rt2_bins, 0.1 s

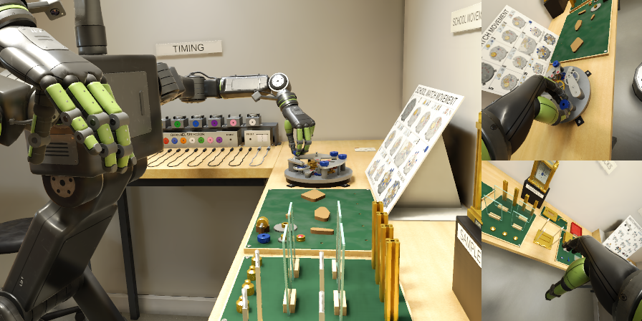R 349 -457 255, 0 0 -100, 100 0 0, 96, tips 15 -12 123, 21 106 124, 4 106 125, -13 107 122, -28 104 102. L 349 496 68, 1 0 -100, -76 65 -1, 16, tips 16 -31 125, 24 -63 126, 6 -62 125, -10 -43 56, -22 -42 51. Base. Camera 683 -835 344, -36 91 -21, 93 35 -5

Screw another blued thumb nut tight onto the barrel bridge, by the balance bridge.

0 128 128 128 128 128 128 0 128 128 128 128 128 128 128 128 128 128 128 128 128 128 128 128 128 128 129 127 95 251 128 128 128 128 128 128 128 128 128 128 128 128 128 128 128 128 128 128
